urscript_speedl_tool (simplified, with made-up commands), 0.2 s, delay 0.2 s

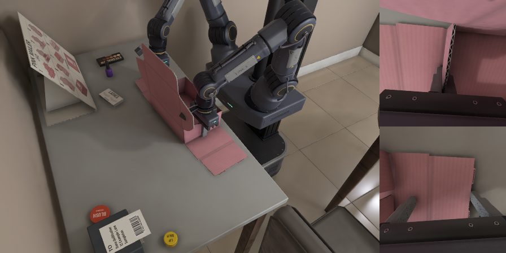R -142 773 986, -11 98 -16, -67 5 74, 110. L 54 785 687, 0 100 0, -57 0 82, 3. Base. Camera 800, 1 74 67, 100 -1 0

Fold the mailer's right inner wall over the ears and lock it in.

right: speedl(in_tool([0.036, -0.014, -0.014, -0.06, 0.28, 0.54]), a=5)
right: rq_move(0)
left: speedl(in_tool([0.001, 0.002, 0.000, 0.00, 0.00, 0.00]), a=5)
left: rq_move(255)
set_base([0.000, 0.000, 0.00])
